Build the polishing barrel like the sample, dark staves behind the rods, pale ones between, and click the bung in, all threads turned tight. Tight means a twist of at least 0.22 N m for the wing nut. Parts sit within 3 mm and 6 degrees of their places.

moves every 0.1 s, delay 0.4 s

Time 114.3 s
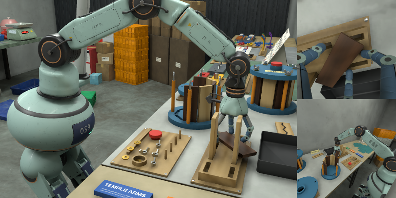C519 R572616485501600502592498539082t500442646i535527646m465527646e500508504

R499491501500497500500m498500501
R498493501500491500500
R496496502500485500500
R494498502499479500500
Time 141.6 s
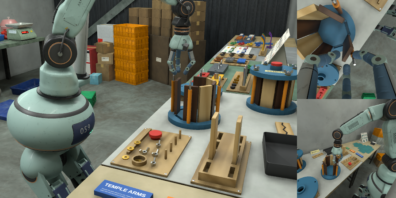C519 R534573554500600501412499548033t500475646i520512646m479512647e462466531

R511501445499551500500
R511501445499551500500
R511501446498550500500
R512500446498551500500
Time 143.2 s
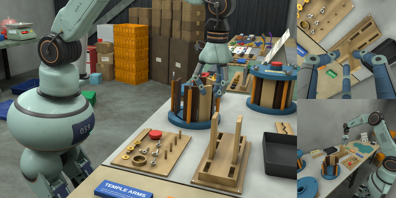C519 R551571466499600500599501483033t500475646i521512646m479512647e478482500

R500509501
R500503501500499500500
hold
hold
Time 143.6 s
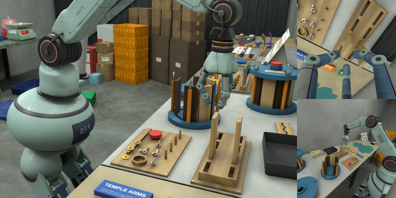C519 R552576460500600500593500463033t500475646i521512646m479512647e480485498

hold
R502505500
R503511500500501500500
R503519499
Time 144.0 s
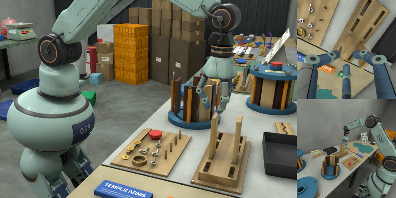C519 R552579460500600500593500464033t500475646i521512646m479512647e480485497

R501523500t500505500i497498500m504498500
R500520500
R500513500t500505500m504497500
R500507500t500505500i497498500m504497500
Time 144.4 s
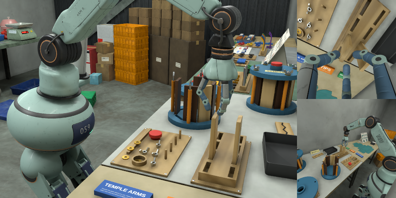C519 R553582460500600500593500463033t500475646i521512646m479512647e482488497

Rt500505500i497498500m504497500
Rt500505500i497498500m504498500
Rt500499500i497498500m501500500
Rt500499499i496498500
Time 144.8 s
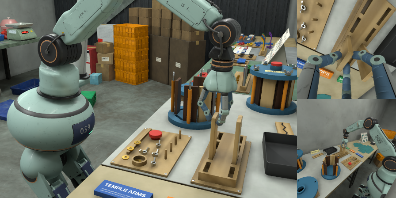C519 R553589459500600500593500463025t500480646i518511646m482510647e484490496

Ri496497500
Rt500501500i496497500
Rt500500501i498498500
R500499500t500514494i484490490m517489490
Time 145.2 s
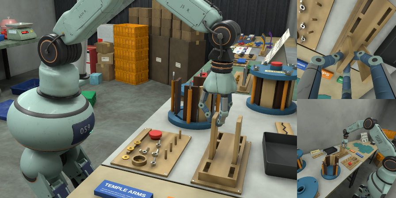C519 R553589460500600500593500463019t500483647i515509647m485509647e484490496

R500493500t500527483i470482474m532481474
R500486500t500536473i463477460m538477461
R500479500t500534474i468478463m532479465
R500474501t500534475i468478464m532478465
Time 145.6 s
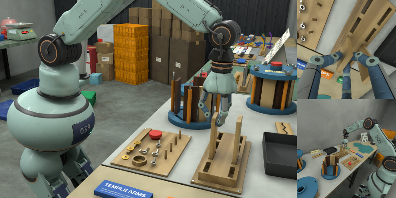C519 R553589460500600500593500463013t500483647i510507646m488508646e484490496

R499468507500498500500t500533476m532478466
R496466516500495500500
R492467531500491500500
R489469544500488500500
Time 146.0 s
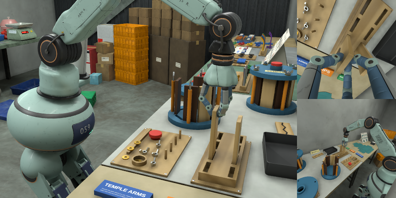C519 R553583460500600500593500463005t500485645i505507643m495507642e482488496

R487468553500486500500
R486468556501485501500
R486468555501485501500
R487468555501485501500
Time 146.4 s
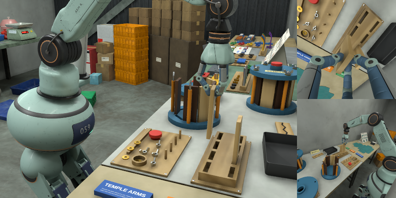C519 R550567472501600500597499475005t500485645i505507643m495507642e474477505

R487467556501485500500
R486467557501485500500
R486468556501485501500
R487470556500485501500
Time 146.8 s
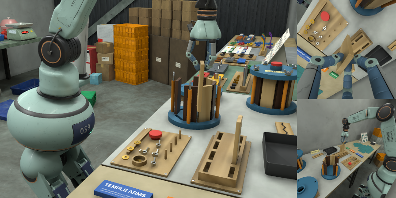C519 R544553496500600500600500497005t500485645i505507643m495507642e463468516

R488478555500485500500
R487489555501485500500
R488508547501487501500
R491527536501490501500
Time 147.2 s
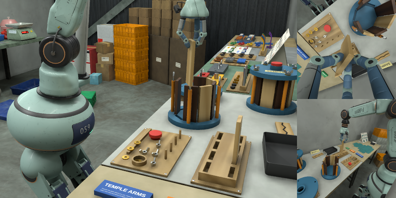C519 R538540520500600499598500519005t500485645i505507643m495507642e453463523

R495546524501494500500
R497559514501496500500
R499564506
R500563501
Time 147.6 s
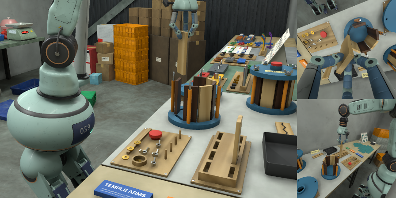C519 R534540539500600499593500536005t500485645i505507643m495507642e449461525

R499557499
R499547500
R499533500
R500520500
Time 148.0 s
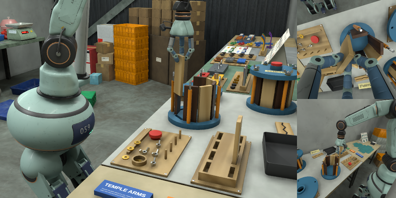C519 R533569544500600500591500541005t500485645i505507643m495507642e458465528

R500509500
hold
hold
hold
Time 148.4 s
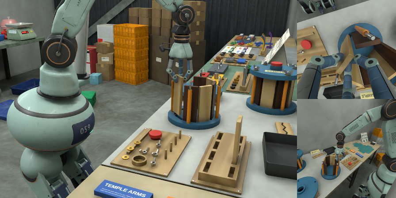C519 R532584544500600500591500541005t500485645i505507643m495507642e466468529

hold
hold
R501499499
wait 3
R501500502500500499500
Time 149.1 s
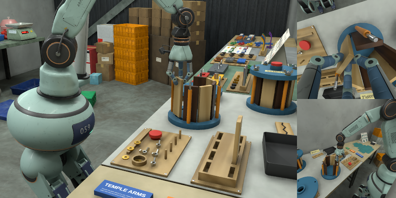C519 R533585544500600500591500541005t500485645i505507643m495507642e466469529

R502501503
R502501503500500499500
R502502503500500498500
R501503502
R500505500
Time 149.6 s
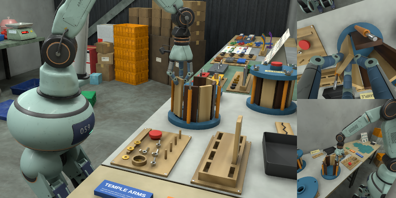C519 R533585544501600500591499541005t500485645i505507643m495507642e466469529

R500506500
R500507500
R500507500
R500506500
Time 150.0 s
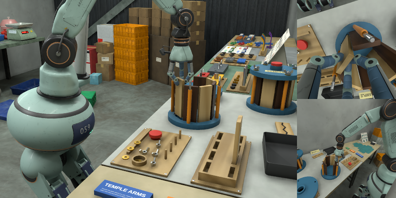C519 R534586545503600500591497541005t500485645i505507643m495507642e466469530

R500504500
R500504500
hold
hold
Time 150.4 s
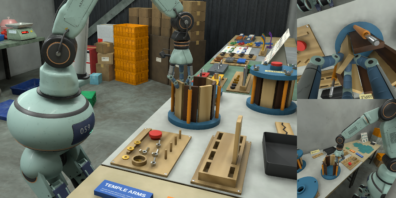C519 R534589545503600500591498541005t500485645i505507643m495507642e468470530

hold
Rt500518490i481487485m518487486
Rt500500501i499500500m501500500
Rt500498500i502501500m498501500
Rt500496500i503502500m497502500
Rt500497499i503501499m497501499
R500501500m498501500
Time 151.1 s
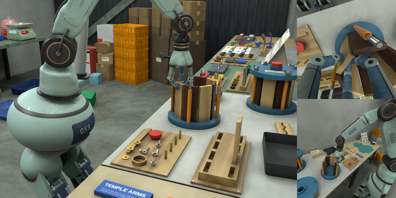C519 R534590545503600500591498540006t500485645i505507643m495507643e469470530

Ri505502501m496501501
Ri507502502m494501502
Rt500499501i508501503m493501503
Rt500498501i506501502m494501502
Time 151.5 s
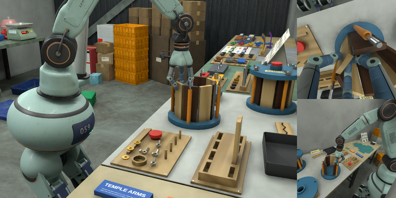C519 R534590545503600500591497541013t500481646i508509643m492509643e469470530

Ri504501501m495501502
hold
Ri502500501
R500496500
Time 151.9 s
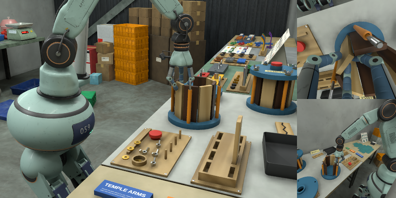C519 R534590545503600500591497540022t500480646i515510645m485510645e469470530

R500489500
R501477498500501500500
R502464494500502500500
R506459484500504500500t500497500i502501499m497501500
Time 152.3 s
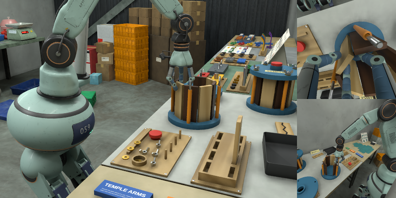C519 R534590545503600500591497540027t500478646i519511646m482511646e468470530

R512464470500507501500
R517476457500510501500i502501500m498501500
R521489446500513501500
R523497441500515501500
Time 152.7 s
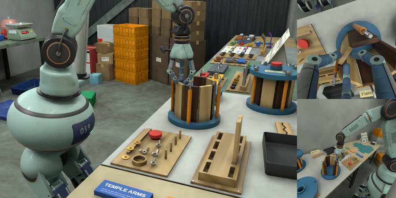C519 R534581544503600500592497539028t500478646i519511647m482511646e464467529

R523501440500515500500
R523502440499515500500
R523501440499515500500
R523501440499515500500
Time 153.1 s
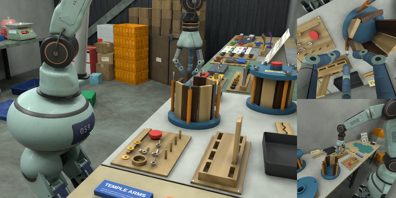C519 R542570524502600501597498523033t500475646i521512647m479512646e465468522

R523502440499515500500
R523502441499515500500
R523501441500515500500
R523501442500515500500
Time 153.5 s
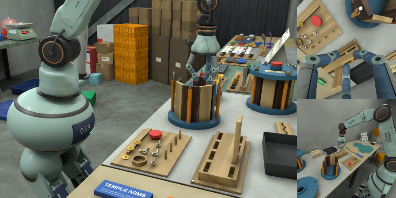C519 R552570498501600501600499501033t500475646i521512647m479512646e474475513

R521502444499514500500
R518506454499511500500
R513513468499508500500
R507518482499505499500
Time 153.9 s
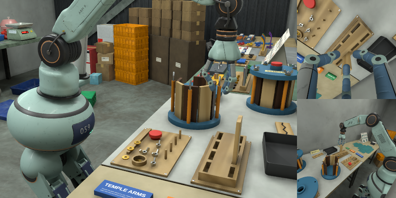C519 R560570475500600501598500481033t500475646i521512647m479512646e482484504

R503518492
R501513499
hold
hold
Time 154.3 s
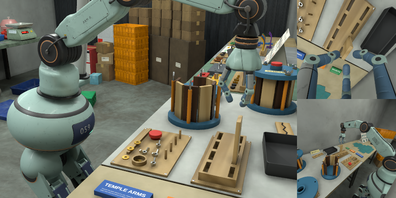C519 R568573455500600501594501465033t500475646i521512647m479512646e491500493

hold
hold
R501505499
R502511499500499501500
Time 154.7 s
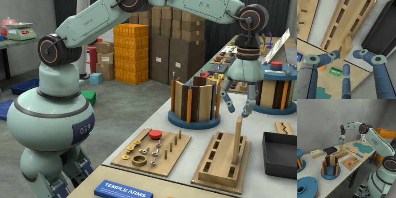C519 R569579453500600500593500463033t500475646i521512647m479512646e492502492

R502518499
R501523499t500504500i496497500m504498500
R500520499
R500514500t500504500i495497500m504498500
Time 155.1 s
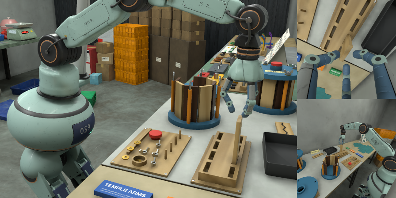C519 R569580453500600500593500463033t500475646i521512647m479512646e493504492

R500507500t500504500i495498500m504498500
Rt500504500i495498500m504498500
Rt500504500i495497500m504498500
Rt500504500i495497500m504497500
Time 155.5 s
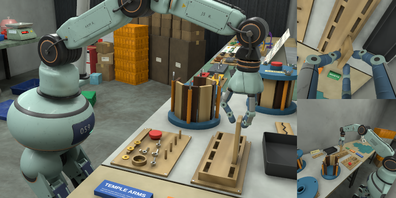C519 R569588453499600500593501464027t500478646i519510647m481511647e494506491

Rt500499500i495497500m504497500
Rt500507497i491494495m508495496
Rt500521488i475485481m524486482
Rt500533478i465479464m535479465
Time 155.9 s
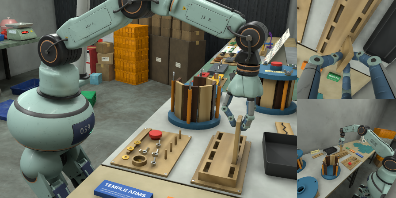C519 R569589453500600500593500464017t500482647i513508647m486509647e494507491

Rt500536474i467477463m533478464
Ri467478462m533478464
Ri468477463
hold
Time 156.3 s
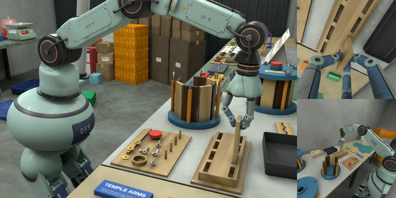C519 R569590453500600500593500464007t500483646i506506645m493506644e494507491

hold
hold
hold
hold
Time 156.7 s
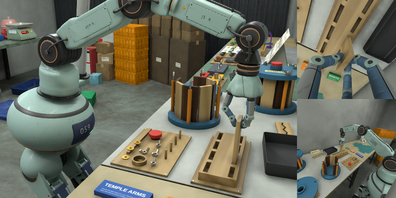C519 R569590453500600500593500464005t500485645i504507643m494507643e494507491

hold
hold
hold
hold
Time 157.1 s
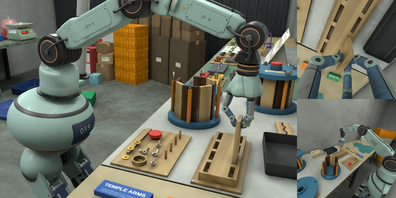C519 R569589453500600500593500464005t500485645i504507643m494506643e494507491

R500493500
R500486500
R500478500
R500472501
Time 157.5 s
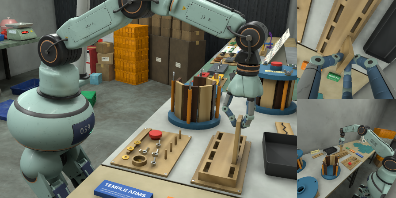C519 R569589453500600500593500464005t500485645i504507643m494506643e494507491

R499464505500501500500
R497458511500502500500
R494457525500504500500
R491459540500508500500
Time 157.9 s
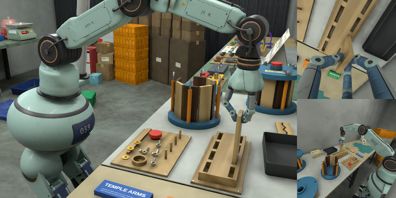C519 R569584453500600500593500464005t500485645i504507643m494506643e493505491

R488467553500510500500
R486475559500511500500
R485478562500512500500
R485479561501512501500
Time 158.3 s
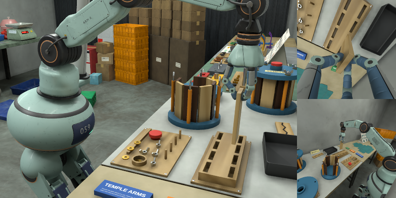C519 R568567458500600500592500461005t500485645i504507643m494506643e490497495

R486478562501512501500
R486479562501512500500
R486479561501512500500
R485478561501512500500
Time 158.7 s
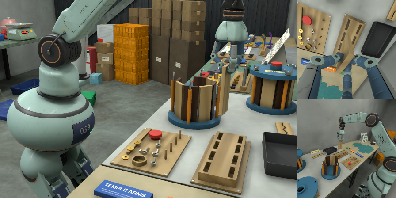C519 R562554486501600499583499444005t500485645i504507643m494506643e477478511

R486479561500512500500
R486479561500512501500t500534476
R486479562501512501500
R486481562501512500500
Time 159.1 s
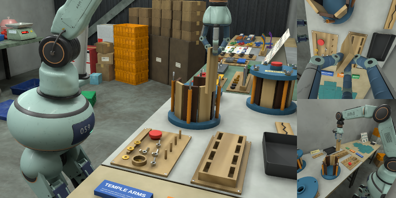C519 R556546509501600500573499432005t500485645i504507643m494506643e470472519

R486488562501512500500
R486498560501511500500
R488516552501510500500
R491534542501508500500
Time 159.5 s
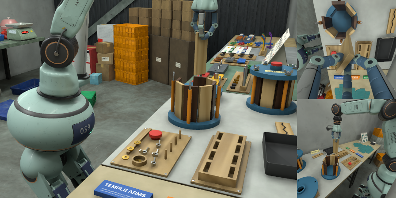C519 R549536539500600500558500419005t500485645i504507643m494506643e463467529

R494550527501505500500
R496560515501503500500
R498566506
R500565501
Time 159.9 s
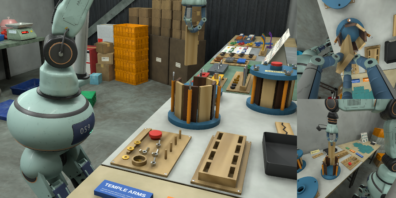C519 R544537561501600500546500411005t500485645i504507643m494506643e462466534

R500557499
R499548499
R499535500
R500521500
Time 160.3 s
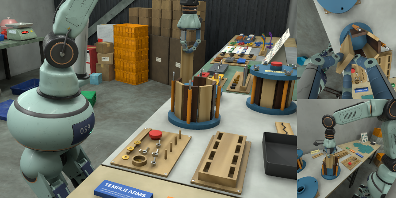C519 R542565569500600501541500409005t500485645i504507643m494506643e469471538

R500509500
hold
hold
R501500498
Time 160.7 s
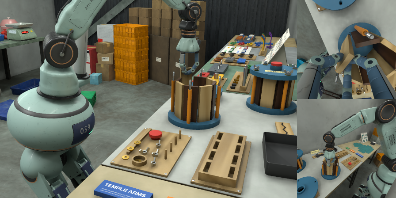C519 R542583569500600501541500409005t500485645i504507643m494506643e474475540

R502501497499499501500
R502501496
R502501497500499501500
R501502498
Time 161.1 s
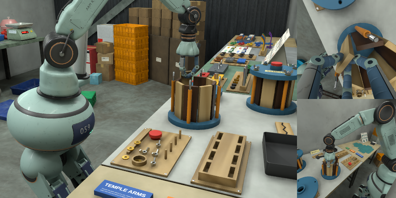C519 R542585569501600501541500409005t500485645i504507643m494506643e475475540

R500504499
R500506500
R500507500
R500506500
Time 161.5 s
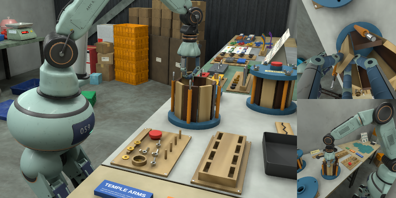C519 R543586568499600500542501409005t500485645i504507643m494506643e476476540

R500505500
R500505500
R500504500
R500502500
